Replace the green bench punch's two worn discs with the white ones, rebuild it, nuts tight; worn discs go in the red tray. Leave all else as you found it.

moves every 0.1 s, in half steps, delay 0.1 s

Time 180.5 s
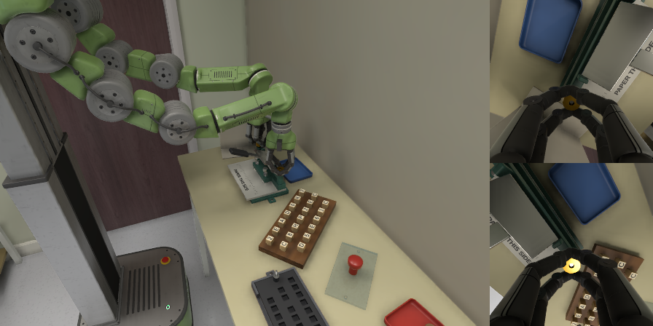C534 R523652464500600500598500478000t519498646i518503646m482503645r482497644e450593439 L507652508499600500429500430000t519502645i518495645m482498645r482505646e430582512

R496496500500498500500t499514492m500481489r500517490 Li500520489m500518489r500479488
R496496500500496500500t499507495i500487492m500488493r500510494 Lt500495496i500513493m500511493r500486492
Rt499494499i500503498m500503498r500496499 L498496501499496498500t500507500i500498499m500496499r500501498
R496496500500494500500t499485501i500513501m500513501r500486502 L497496499500494500500t500515502i500488501m500485502r500511501
R496494501500490500500t499484502i500515502m500516503r500484503 L497494499500490500500t499516502i500485502m500483502r500513501
R498494501500482500500t500487502i500515502m500516503r500485503 L497494499500482500500t499513502i500486502m500483503r500513502
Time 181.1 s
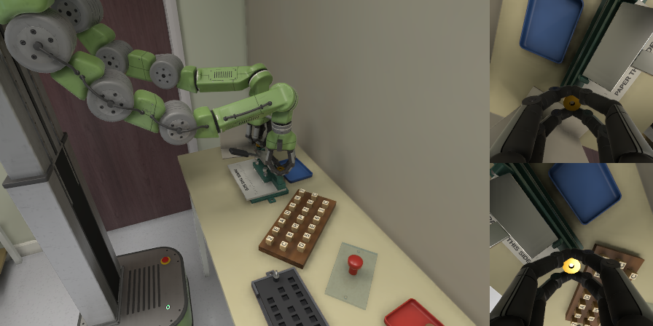C534 R523652464500600500598500481000t519492645i518506645m482506644r482493644e450593439 L508653508500600500430500428000t519508645i518493645m482495644r482508645e430582512

R497498499500448500500t500496500i500508500m500508501r500494501 L496500500500448500500t500504501i500494501m500491502
R497500499500414500500i500502500m500502500r500499500 L498500501500414500500i500499500m500498500r500502500
R498500501500396500500t500502500i500499500m500498500 L498500501500398500500t500499500m500502500r500499500
R498498501500394500500m500498500 L497498499500394500500
R496498500500394500500r500501500 L496498500500394500500
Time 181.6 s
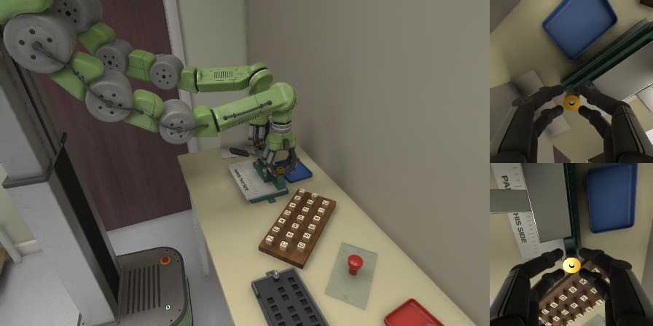C534 R523652464500600500593500536022t518481646i518519646m482519647r482481646e450593439 L508652508500600500478500402021t518518647i518481647m482480647r482519647e431583512

R496498500500394500500 L496498500500394500500
R497498499500392500500 L496498501500392500500
R498498501500392500500 L496498501500392500500
R496498501500394500500 L498498501502394499500
R496498501500394500500 L498498501502394499500
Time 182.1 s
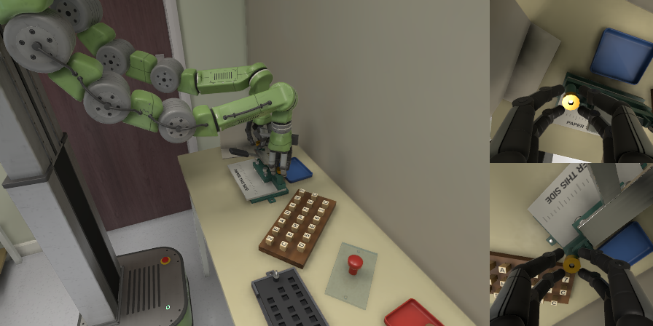C534 R523652464500600500512500599020t518482647i518518646m482518647r482482646e450592439 L508652508500600500576500435021t518518647i518482647m482482647r482518647e430586512

R497498499500394500500 L496500500500392500500
R497498499500394500500 L497498499500392500500
R497496499500394500500 L498498501500394500500
R496498500500392500500 L498498501500394500500
R498498501500392500500 L496498501500394500500
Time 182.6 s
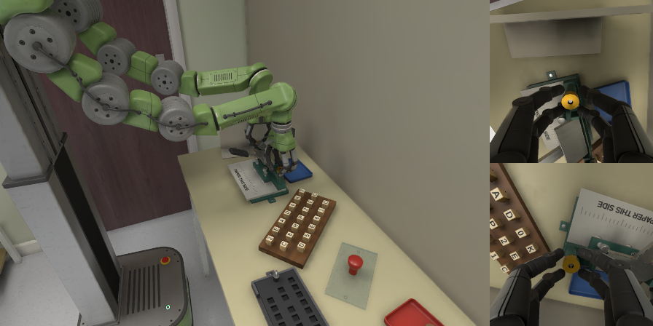C534 R523652464500600500425500566020t518482647i518518646m482518647r482482646e450590439 L508652508500600500596500527021t518518647i518482647m482482647r482518647e430588512

R498498501500394500500 L496498500500394500500
R498498501499394498500 L496498501500392500500
R496498500499394498500 L498498501500392500500
R496498500500394500500 L498498501500394500500
R498498501500392500500 L497498499500394500500
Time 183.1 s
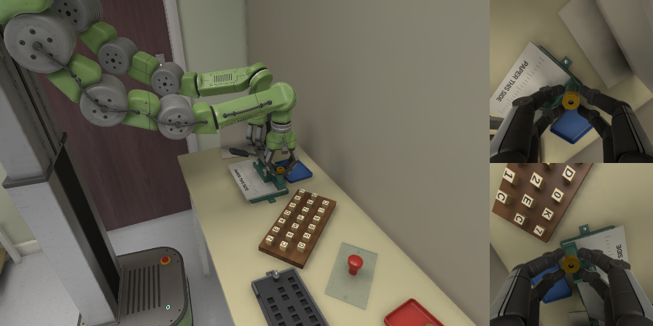C534 R523652464500600500403500474020t518482647i518518646m482518647r482482646e450589439 L508652508500600500530500595021t518518647i518482647m482482647r482518647e430589512

R498498501500392500500 L496500500500392500500
R497498499500394500500 L497498499500394500500
R497498499500394500500 L496498501500394500500
R496498500500394500500 L498496501500392500500
R496498501500394500500e504482500 L496498501500392500500
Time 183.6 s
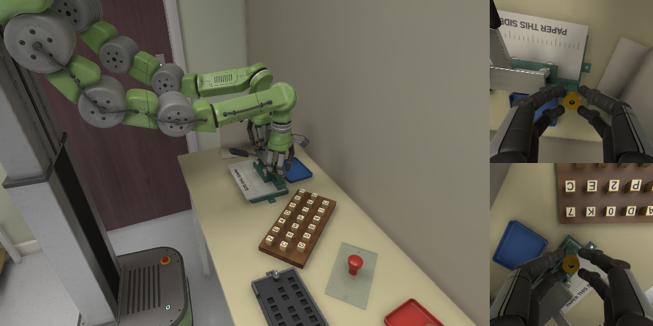C534 R523652464500600500468500405020t518482647i518518646m482518647r482482646e450586439 L508652508500600500438500578021t518518647i518482647m482482647r482518647e430590512

R496498501500392500500 L498498501500394500500
R498496501500392500500 L498498501500394500500
R497498499500394500500 L498498501500392500500
R497498499500394500500 L496498500502394499500
R497498499500400500500 L496498500502402499500
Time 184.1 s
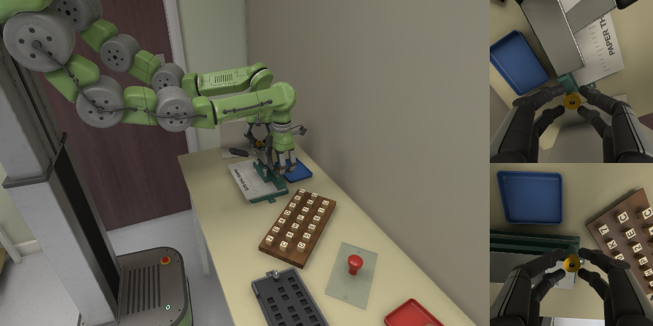C534 R523652464500600500553500415020t518482647i518518646m482518647r482482646e450583439 L508652508499600500400499501020t518518647i518482646m482482647r482518647e431590512

R498498501500438500500 L496498501499436498500
R497498499500476500500
L496500501500496500500
hold
L497498499
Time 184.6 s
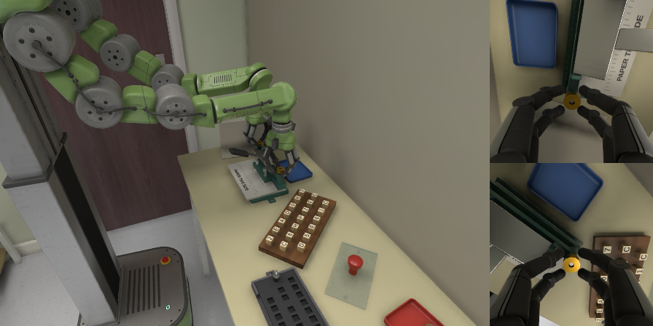C534 R523652464500600500587500450020t518482647i518518646m482518647r482482646e450582439 L508652508500600500411500454020t518518647i518482646m482482647r482518647e430591512

hold
hold
R496498501
hold
hold
hold
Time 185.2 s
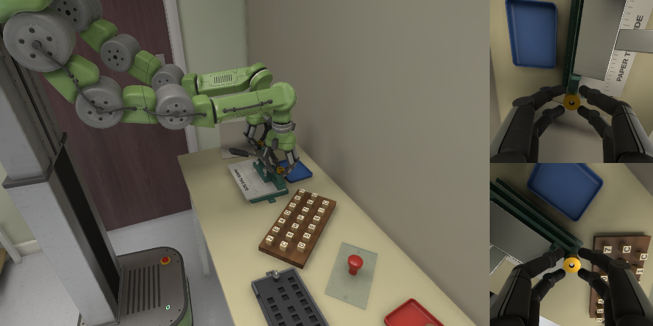C534 R523652464500600500586500450020t518482647i518518646m482518647r482482646e450582439 L508652508500600500411500455020t518518647i518482646m482482647r482518647e430591512

Rt500505500i500495500m500495500r500504500 Lt500495500i500504500m500505500r500495500
R497498499500502500500 L496498500500502500500
Rt500505500m500495500r500504500 Lt500495500i500504500m500506500r500494500
R497498499500502500500t500505500i500495500m500495500r500505500 L496498501500502500500t500495500i500504500m500506500r500494500
R496498501500504500500t500505500i500495500m500495500 L498498501500504500500t500495500i500504500m500506500r500494500
R496498501500506500500t500505500i500495500m500495500r500505500 L498498501500506500500t500495500i500504500m500506500r500494500
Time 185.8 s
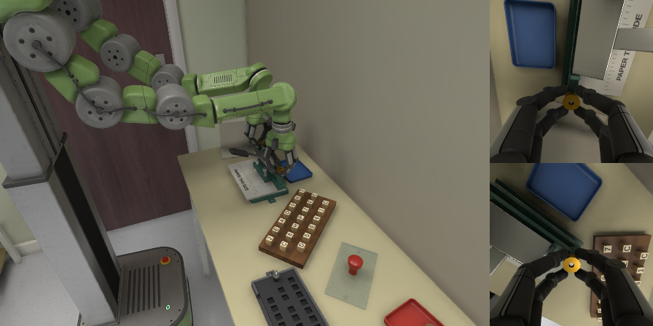C534 R523652464500600500585500448005t518490647i518512647m482511647r482488646e450582439 L507652508500600500410500456006t518510647i518488646m482490647r482511647e430591512

R498498501500508500500t500505500i500498500m500495500r500505500 L498498501500508500500t500495500i500505500m500506499r500499499
R497498499500516500500t500500499i500500499m500499500r500505500 L498498501500514500500t500499500i500505500m500501499r500499499
R497498499500548500500t500500499m500500499r500505500 L498498501500548500500i500505500
R497500499499584498500t500506498i500493498m500492497r500505498 L498498501499586498500t500497499i500501499m500503499r500497499
R497498499499602498500t500513495i500485494m500484493r500511494 L496498500499604498500t500492497i500508496m500511496r500488495
